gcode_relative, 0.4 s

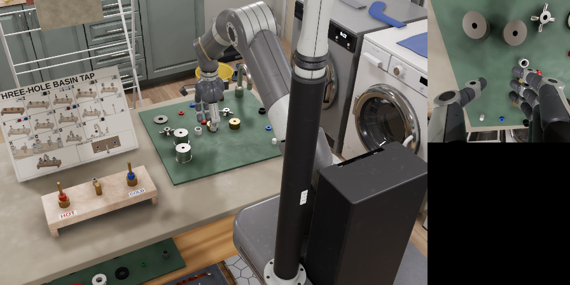R 666 -25 108, -1 0 -100, 98 -21 -1, 49, tips 0 -38 175, 30 35 178, 0 34 178, -30 35 177. Base. Camera -552 558 1054, 71 -35 -61, -45 -89 -2

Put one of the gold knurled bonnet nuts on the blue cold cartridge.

G91 G1 X18.5 Y-48.1 Z-10.3 A-0.2 B0.1 C2.3 S52.0
